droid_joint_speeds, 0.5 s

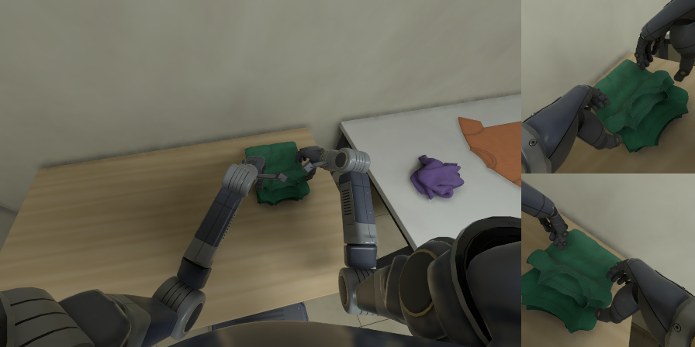R joints 31 12 -22 94 25 -67 -18, 517 -212 924, 6 16 -99, 98 18 9, 64, tips 15 7 124, 21 87 125, 4 86 125, -12 87 122, -28 89 109. L joints -39 17 6 87 -11 -61 26, 498 -58 923, 7 -17 -98, -98 19 -10, 65, tips 15 -7 124, 21 -87 126, 4 -87 125, -12 -87 122, -28 -89 109. Torso joints 698. Base. Camera 104 -9 1547, 55 -6 -83, -11 -99 0

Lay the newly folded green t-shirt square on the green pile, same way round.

[0.10, -0.23, 0.06, 0.09, 0.21, 0.25, -0.38, 0.33, 0.000, 0.000, 0.000, 0.000, 0.000, 0.000, 0.000, 0.000, 0.000, 0.000, 0.000, 0.000, 0.000, 0.000, 0.000, -0.07, -0.21, -0.04, 0.10, -0.24, 0.31, 0.22, 0.32, 0.000, 0.000, 0.000, 0.000, 0.000, 0.000, 0.000, 0.000, 0.000, 0.000, 0.000, 0.000, 0.000, 0.000, 0.000, 0.000, 0.000, 0.000, 0.000]
